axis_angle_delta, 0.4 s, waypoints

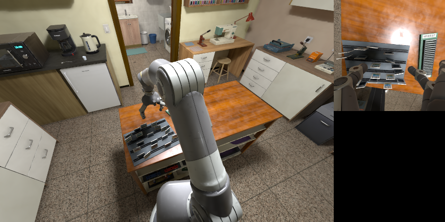R 617 209 188, 2 -3 -100, 45 -89 3, 110, tips 0 -72 176, 30 125 157, 0 62 178, -30 125 157. Camera 20 151 832, 68 -5 -73, -7 -100 0

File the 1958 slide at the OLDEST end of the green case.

position: -3.5 -6.3 -3.9; rotation: 0.64 0.48 -0.60 2.2; gripper: 8.1; thumb: 0.0 1.3 0.0; index: 0.0 0.0 0.0; middle: 0.0 -1.9 0.0; ring: 0.0 0.0 0.0
